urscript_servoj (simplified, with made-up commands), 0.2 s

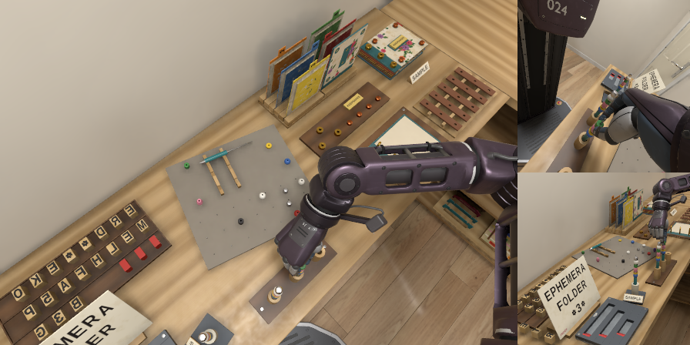R joints 92 47 -97 118 124 -65 -46, 335 -58 133, -20 -7 -98, -36 93 1, 2, tips 12 29 104, 13 52 105, 5 37 58, -9 35 51, -18 34 46. Torso joints 614. Camera 269 70 737, 39 -18 -90, -37 -93 3
servoj([1.6036, 0.8138, -1.6882, 2.0519, 2.1561, -1.1280, -0.7992])
rq_move(247)
set_thumb([0.012, 0.029, 0.104])
set_index([0.013, 0.052, 0.105])
set_middle([0.005, 0.037, 0.058])
set_ring([-0.009, 0.035, 0.051])
set_little([-0.018, 0.034, 0.046])
set_torso([0.614])

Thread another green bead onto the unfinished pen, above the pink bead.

rq_move(233)
set_thumb([0.012, 0.025, 0.104])
set_index([0.013, 0.056, 0.105])
